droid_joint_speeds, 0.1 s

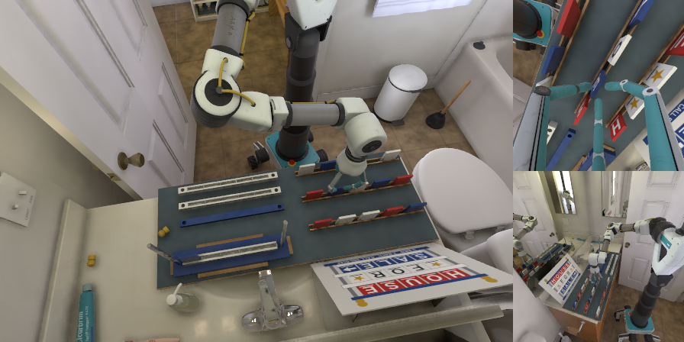R joints 71 41 -103 113 66 -74 93, 484 -124 100, 0 0 -100, 96 -28 0, 27, tips 0 -20 199, 17 10 199, -17 10 199. Torso joints 534. Base. Camera 737 -507 945, -45 16 -88, 42 90 -5

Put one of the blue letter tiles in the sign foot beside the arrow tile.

[-0.12, -0.06, -0.05, -0.16, -0.11, 0.11, -0.04, 0.85, 0.000, 0.000, 0.000, 0.000, 0.000, 0.000, 0.000, 0.000, 0.000, 0.000, 0.000, 0.000, 0.00]
